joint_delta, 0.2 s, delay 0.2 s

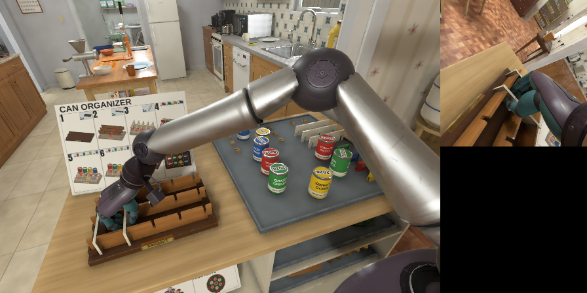R joints -26 55 39 70 -9 34 -56, 448 532 59, 17 2 -99, -20 98 -2, 15, tips 15 32 124, 21 63 126, 3 60 125, -12 59 122, -28 59 109. Torso joints 673. Base. Camera 32 382 528, 79 -22 -57, -30 -95 -5

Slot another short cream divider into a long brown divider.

R501491502497502511503504t500498500i500501499m500503501r500506500l500507500 B500500500
